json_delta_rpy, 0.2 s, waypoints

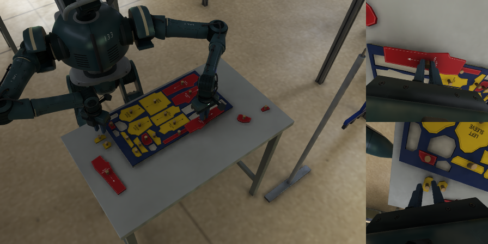R 307 -73 855, 0 0 -100, 66 75 0, 23. L 405 370 873, 0 0 -100, 27 -96 0, 12. Base. Camera 1199 -18 1998, -57 21 -80, 34 94 0

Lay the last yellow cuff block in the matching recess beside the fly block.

{"right": {"position": {"x": 6.2, "y": -10.3, "z": -2.3}, "rotation": {"roll": 0.0, "pitch": 0.0, "yaw": -3.8}}, "left": {"position": {"x": -43.6, "y": 30.8, "z": -3.1}, "rotation": {"roll": -0.2, "pitch": 0.4, "yaw": 1.6}, "grip": 0.00}}
